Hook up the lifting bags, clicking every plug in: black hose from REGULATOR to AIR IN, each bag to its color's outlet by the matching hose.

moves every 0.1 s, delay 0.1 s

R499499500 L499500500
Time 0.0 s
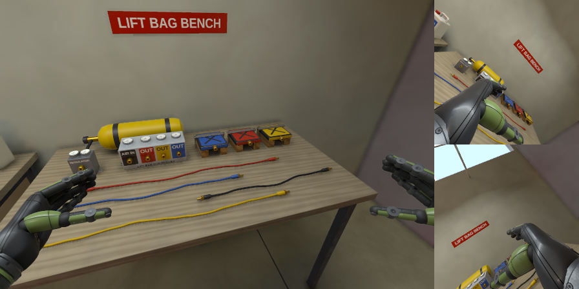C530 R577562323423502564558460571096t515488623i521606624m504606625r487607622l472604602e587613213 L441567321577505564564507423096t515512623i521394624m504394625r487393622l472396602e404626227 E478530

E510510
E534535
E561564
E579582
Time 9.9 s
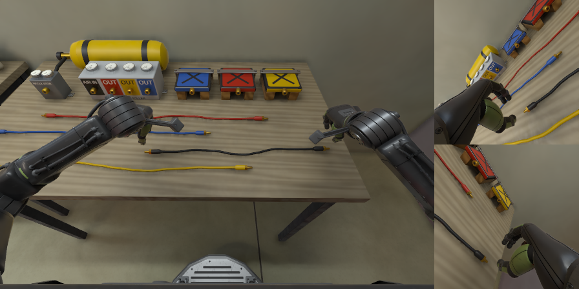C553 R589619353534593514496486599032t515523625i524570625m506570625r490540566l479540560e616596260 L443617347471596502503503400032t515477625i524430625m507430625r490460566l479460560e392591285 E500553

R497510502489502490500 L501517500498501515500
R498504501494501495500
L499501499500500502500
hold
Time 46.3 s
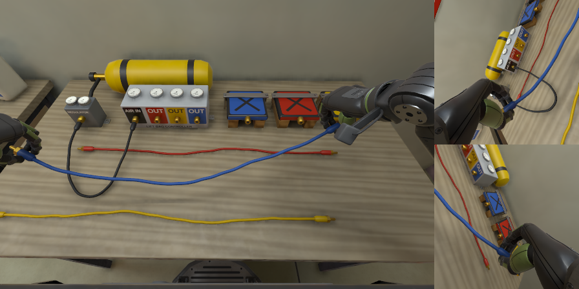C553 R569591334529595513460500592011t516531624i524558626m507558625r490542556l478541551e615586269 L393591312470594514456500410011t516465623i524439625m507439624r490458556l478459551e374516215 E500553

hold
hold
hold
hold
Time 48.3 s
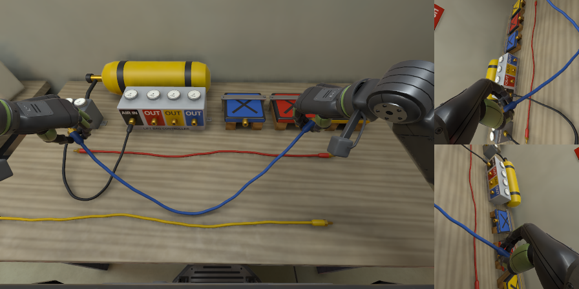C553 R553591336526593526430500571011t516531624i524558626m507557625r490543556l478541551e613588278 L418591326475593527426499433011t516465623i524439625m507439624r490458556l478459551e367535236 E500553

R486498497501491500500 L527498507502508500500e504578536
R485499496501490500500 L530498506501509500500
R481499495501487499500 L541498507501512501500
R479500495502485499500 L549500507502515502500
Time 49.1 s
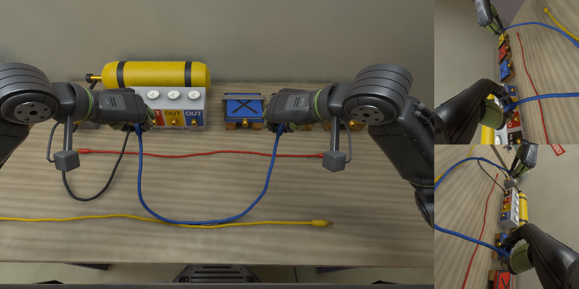C553 R536592335516591539408500539011t515531624i523557625m507557625r490543556l478541551e607590284 L452593334485591539406500465011t514466623i524440624m507438625r490458556l478459551e378582272 E500553

R480511531502483500500 L537510532502514500500
R482515535502484500500 L534514533502514500500t504484495r500499500
R485521534501486500500 L530520532502513500500
R487526532501487500500t502521493i499492497 L526526531502512499500
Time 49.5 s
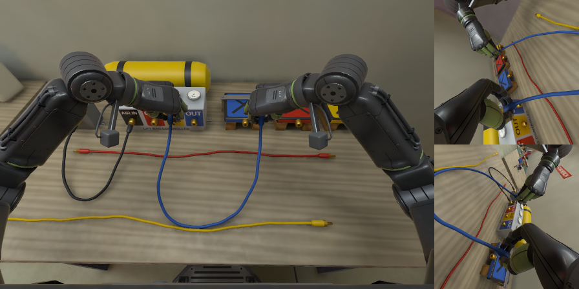C553 R527598349507590544401500515011t515531624i523557625m507557625r490543556l478541551e600592289 L468598348493590543401499485011t515466623i524440624m507439625r490457556l478459551e392588287 E500553

R490532530502489500500 L521532530502510499500
R493530524502491500500 L516531526501508500500
R497517513 L508518514501505500500
R499504503 L502504503501501499500
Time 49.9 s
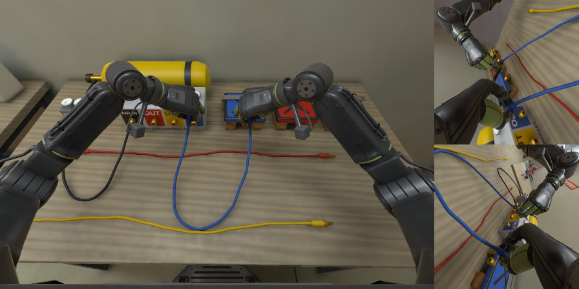C553 R523611361500589545400500500011t515531624i524557626m507557625r490543556l478541551e594595291 L477611360499589545400499500011t515466623i524440624m507439625r490457556l478459551e403592293 E500553

L499499498
hold
hold
L499499500
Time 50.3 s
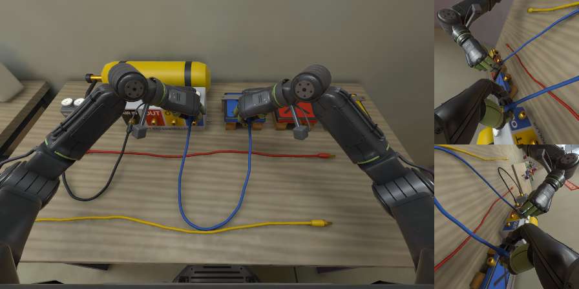C553 R523611361500589546400500500011t515531624i524557625m507557625r490543556l478541551e593596292 L477611361500589546400500500011t515466623i524439624m507439625r490457556l478459551e403593293 E500553

hold
Rt503521493
hold
hold
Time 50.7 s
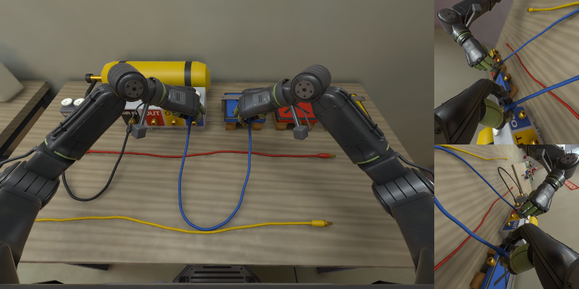C553 R523611361500589546400500500011t515531624i524557626m507557625r490543556l478541551e593596291 L477611361500589546400500499011t515466623i524439624m507439625r490457556l478459551e403593293 E500553

R500498498 L499499499t504483494i498508498m499509496
L499499499
hold
hold
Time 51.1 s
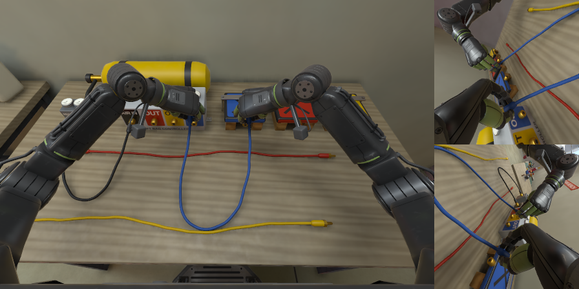C553 R523611361500589546400500500011t515531624i524557626m507557625r490543556l478541551e593596291 L476611361500589546400500499011t516465623i523439625m507439624r490457556l478459551e403593293 E500553

hold
R500507499494500500500 L500508499494500500500
R500517500487500500500 L500518500489500500500
R500522501485500500500 L501523501487500500500
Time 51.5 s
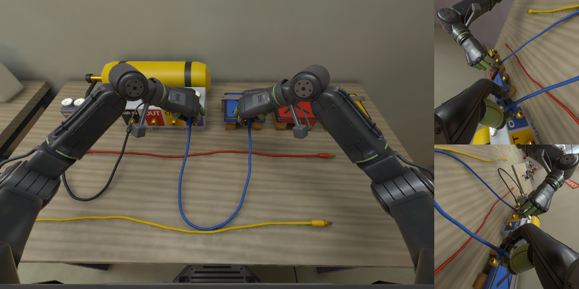C553 R523614361500592540400500500011t515531624i524557626m507557625r490543556l478541551e593596292 L476614361500591540400500499011t517465623i523439625m507439624r490457556l478459551e404593293 E500553

R501521501485500500500 L501523501487500500500
R500520501485500500500 L500522500487500500500
R500520500485500500500 L500522499486500500500
R500519500485500500500 L500521500486500500500
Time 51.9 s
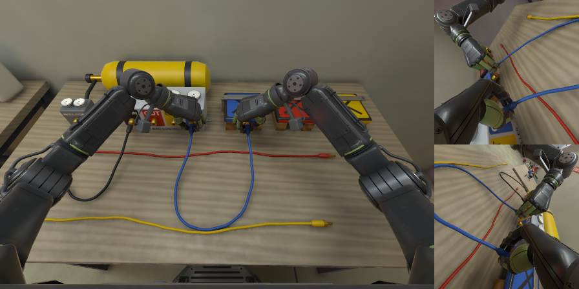C553 R523624361500598518400500500011t515531624i524557626m507557625r490543556l478541551e588596295 L476625360500598522400500500011t516465623i523439625m507439624r490457556l478459551e408594295 E500553

R501516501486501500500 L500519501487500500500
R501509500492500499500 L500511500492500500500
R500502499497500500500
hold
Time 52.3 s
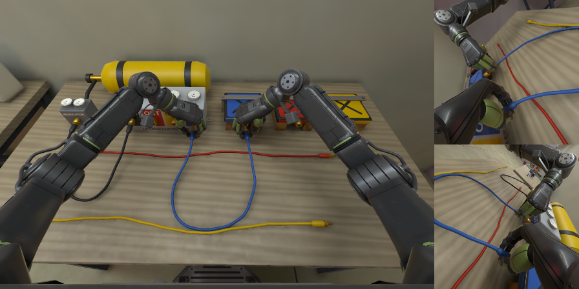C553 R523630360500600502400500499011t515531624i524557626m507557625r490543556l478541551e582595298 L476632360500600506400500500011t516465623i523439625m507439624r490457556l478459551e414594298 E500553

hold
hold
hold
hold
Lt502483494m499507497
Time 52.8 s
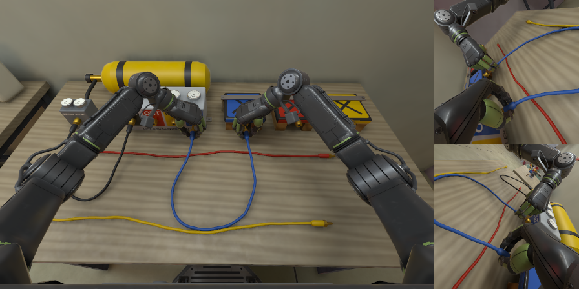C553 R523630360500600501400500500011t515531624i524557626m507557625r490543556l478541551e582595299 L476632360500600506400500500011t516465623i523439625m507439624r490457556l478459551e414594298 E500553

R500498500 L501499500
R501498503 L501500503500500501500
R501498505500500499500 L501500505
R500498504 L501499504
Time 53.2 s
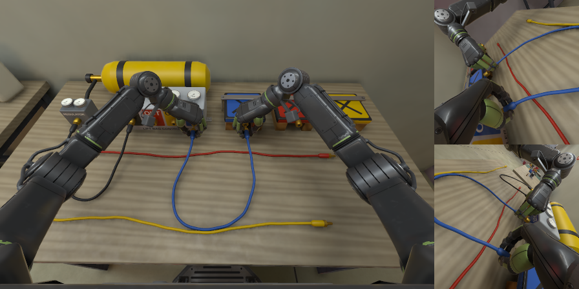C553 R523630362500600501400500500011t515531624i524557626m507557625r490543556l478541551e582594299 L476632362500600506400500500011t515465623i523439625m506439625r490457556l478459551e414594299 E500553

R500499502 L500498503
R500499501501500500500 L500498502
R500498501
L500499500
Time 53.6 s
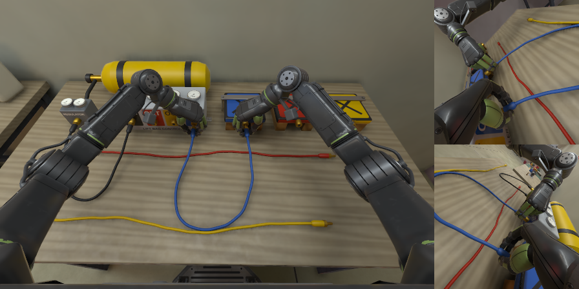C553 R523630363500600502400500500011t515531624i524557626m507557625r490543556l478541551e581594300 L477632363499600506400499500011t515465623i523439625m506439625r490457556l478459551e416593300 E500553

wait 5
L500499500
hold
Rt504521493i498493497m498489494
hold
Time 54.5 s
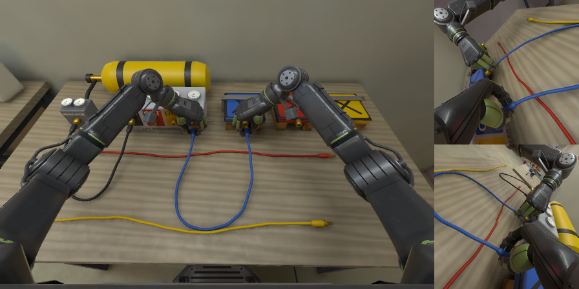C553 R523630363500600502400500500011t516531624i524557626m507557625r490543556l478541551e580593301 L477632364499600506400499500011t516465623i523439625m506439625r490457556l478459551e416593301 E500553

hold
hold
R500499502t503523491i498490496m500488494 L500497502502500500500t502481492i499511496m500509496
R500500505501500500500t504527489i498488495m500486493 L500496504505500500500t503477490i499512495m499511495
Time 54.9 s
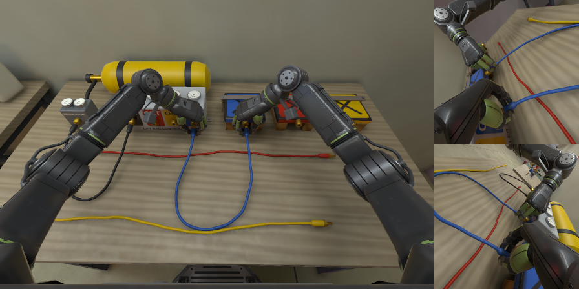C553 R523630364500600502400500500011t516531624i524558625m505557625r490543556l478541551e580593301 L477632364499600507400499500011t516465623i523439625m506439625r490457556l478459551e416593301 E500553

R500499507t503528489i498487495 L500496505506500500500t503476490i498513495
R501499508t502527489 L500497507506500500500t502476490i498514495m499513495
R501499509501501500500 L500497509
R501499507 L500497507503499499500
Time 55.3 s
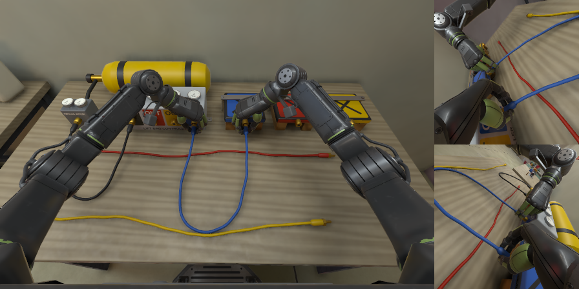C553 R523630366500600502400500499011t517532624i524559626m505557625r490543556l478541551e579593303 L477632366499599514400499501011t517465623i523439625m506439625r490457556l478459551e416593301 E500553

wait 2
Rt500526490
hold
Rt499520493i498489497m500489495 Lt500481493i498511497m499510496
R501499502t500507498i499496499m500496498 L500499503t500494498i499504499m500503499
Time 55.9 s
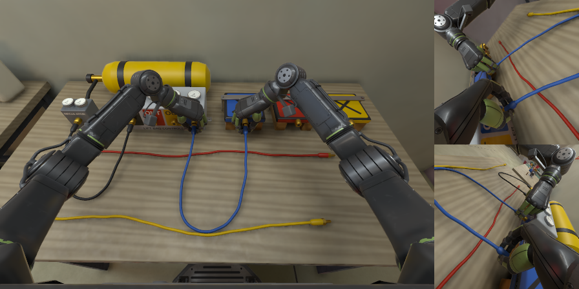C553 R523630367500600502400500499011t518532624i525559626m505557625r490543556l478541551e578592304 L477632367500599515400500500011t517465623i524439625m507439625r490457556l478459551e416593301 E500553

R500499500502501500500t500499500i500501500m500501500 L500499501t500501500i500499500m500499500
R500499499503500500500t500497500i500503500m500503500 L500499500502500500500t500503500i500497500m500497500
R500499496505500500500t500496500i500505500m500505500 L500500497503500500500
R500501490509500500500 L500501492506500500500i500498500
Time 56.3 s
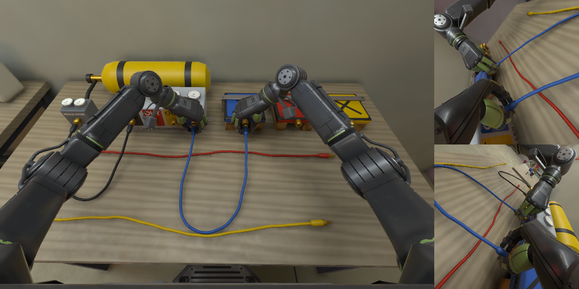C553 R523630366500600505400500500016t518529624i525561626m505560625r490543556l478541551e579593302 L477632366500599517400500500016t518467624i524436626m507437626r490457556l478459551e415594300 E500553

R499502483513500500500 L500502485508500500500i500500499m500499500
R500502479515500501500t499501500i500502499m500502500r500499502l500499502 L500502480510500500500
R500502478515500501500t497506500i499492499m501496500r500497510l501498509 L500502479510500500500t498498501i500505500m499506500r500503510l501502509
R500502481514500500500i499493499r500498510 L500503482509500500500i500503501
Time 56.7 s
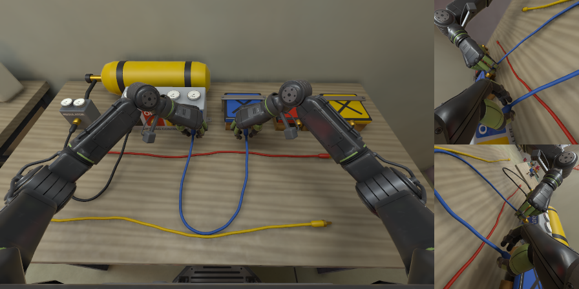C553 R523631360500597524400500500021t517528624i525564625m505563625r490542557l478541552e587599293 L477633360500596529400500500017t517468624i524436625m507436626r490457556l478459551e409598293 E500553

R499502486512500500500t498505500i499495500 L500502486507500500500t498498501i500503501m499506500
R499501493t500505500i500495500m501496500 L500501491504500500500t499496500i500505500m500506499
R500500497t500505500m501496500 Lt499495500i500506500m500506500
R499500499500499500500t501506500i500495500m500496500 Lt500494500i500507500m500506500
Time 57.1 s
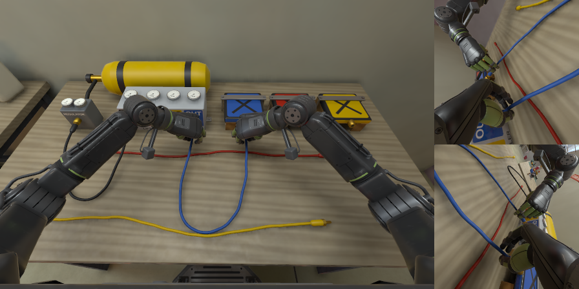C553 R523632357501593538400501500009t514533625i524556625m506557625r490540566l479539560e593603286 L477633356499593538400499500008t515466625i524442626m506443626r490460566l479461560e404601288 E500553

Rt501507499i499494500m500495500 Lt500493499i500506499m500506499
R499499499t501502499i499493499m500495500 Lt500498499i499507499m500501499
R499499501i499492498m500495500 L499500502i499507499
R500500506i499497499m500494500 L500500506
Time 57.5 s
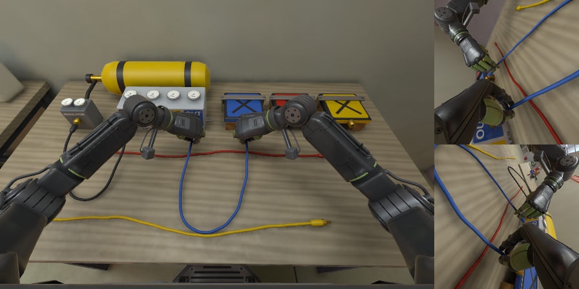C553 R522631357500593538400500500006t514531626i524552626m507553626r490540566l479539560e593603286 L477633356500593537400500500006t515467626i525447626m506444626r490460566l479461560e404601288 E500553

R501499511t501511497i499495498m499497498 L500498511t500488497i498504498m500506498l500500499
R501498515t502524493i497490496m499493496r500500498l500500498 L499498515t501476492i497509496m499511495r500500497l500500497
R502499518t502534486i495484493m498487491r500500497 L499498517t502466485i495514493m498516491
R501498519t501537483i494482491m498484490r500500497l501500497 L499497519t502466484i495517492m498518491r500500497l501500497
